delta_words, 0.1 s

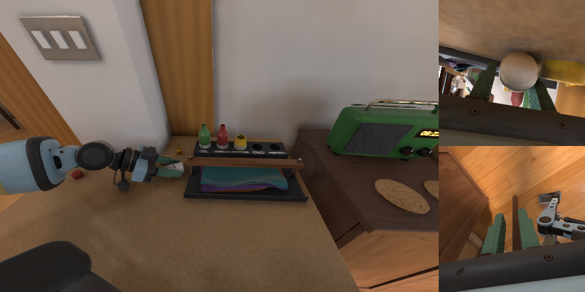R 435 313 -154, 0 100 1, -37 1 -93, 20. L -141 353 335, 81 52 27, -32 0 95, 43. Base. Head 22 38. Camera 375, 0 62 79, 100 0 0

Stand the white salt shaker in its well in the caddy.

R tipaway 0 L left 2 down 3 tipaway 0 B500500500
